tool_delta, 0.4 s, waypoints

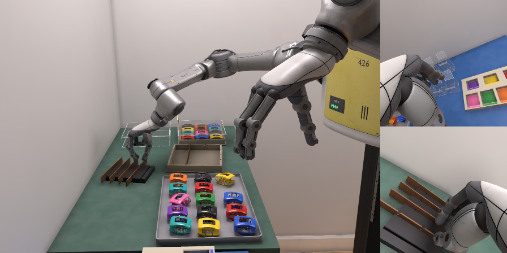R -192 502 1280, -7 100 1, -98 -7 20, 13, tips 16 36 134, 25 65 135, 7 65 135, -11 44 71. L 132 201 565, 0 100 0, 94 0 35, 104, tips 9 10 133, 25 -112 135, 7 -113 135, -11 -113 131. Base. Camera 566, -1 29 96, 100 2 0

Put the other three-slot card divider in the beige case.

R505506501498500500500t500500500r500500500 L500501500500500500500 B500500500
